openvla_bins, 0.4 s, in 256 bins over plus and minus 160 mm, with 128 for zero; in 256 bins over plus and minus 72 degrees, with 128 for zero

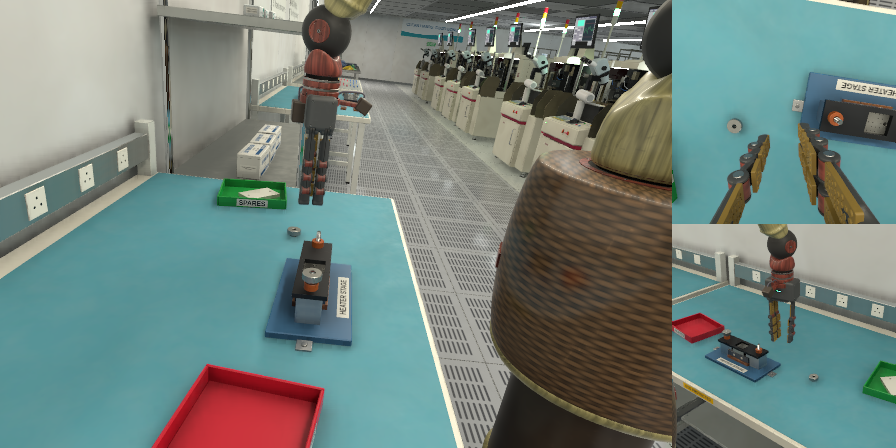R -49 -65 829, -12 91 40, 16 41 -90, 36. Camera 1257, 11 -92 -38

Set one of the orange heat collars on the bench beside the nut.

144 159 84 124 159 141 67
